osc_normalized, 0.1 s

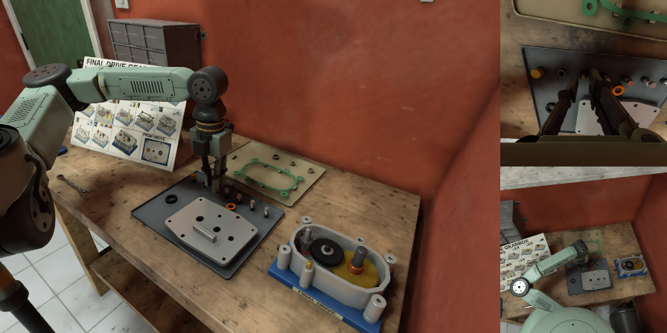R 581 138 43, 0 0 -100, 55 -83 0, 19. Base. Camera 410 -372 432, 40 74 -54, 89 -46 4

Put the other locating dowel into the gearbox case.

[0.001, 0.000, -0.016, 0.002, -0.006, 0.000, 0.69, 0.000, 0.000, 0.000]
